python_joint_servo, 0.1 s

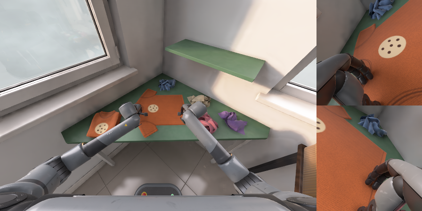R joints 10 25 -27 104 6 -69 36, 571 -184 797, 0 1 -100, 100 0 0, 47, tips 17 15 123, 26 78 125, 6 79 124, -15 79 121. L joints 20 37 -46 104 9 -68 56, 570 137 797, 1 0 -100, -100 0 -1, 47, tips 17 -15 123, 26 -78 125, 6 -78 124, -15 -79 121. Torso joints 656. Base. Head 0 49. Camera 126 0 1409, 66 0 -75, 0 -100 0
right.servo_j([0.169, 0.436, -0.479, 1.810, 0.107, -1.196, 0.633])
right.gripper.move(0.047)
right.move_thumb(0.017, 0.015, 0.123)
right.move_index(0.026, 0.078, 0.125)
right.move_middle(0.006, 0.079, 0.124)
right.move_ring(-0.015, 0.079, 0.121)
left.servo_j([0.350, 0.639, -0.794, 1.820, 0.162, -1.181, 0.985])
left.gripper.move(0.047)
left.move_thumb(0.017, -0.015, 0.123)
left.move_index(0.026, -0.078, 0.125)
left.move_middle(0.006, -0.078, 0.124)
left.move_ring(-0.015, -0.079, 0.121)
torso.move(0.656)
base.move(0.000, 0.000, 0.000)
head.move(0.000, 0.849)

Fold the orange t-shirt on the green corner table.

right.servo_j([0.172, 0.435, -0.481, 1.799, 0.111, -1.194, 0.632])
right.gripper.move(0.045)
right.move_thumb(0.017, 0.017, 0.123)
right.move_index(0.026, 0.077, 0.125)
right.move_middle(0.006, 0.076, 0.125)
right.move_ring(-0.015, 0.076, 0.121)
left.servo_j([0.353, 0.636, -0.797, 1.810, 0.168, -1.179, 0.983])
left.gripper.move(0.045)
left.move_thumb(0.017, -0.018, 0.123)
left.move_index(0.026, -0.077, 0.125)
left.move_middle(0.006, -0.077, 0.125)
left.move_ring(-0.015, -0.076, 0.121)
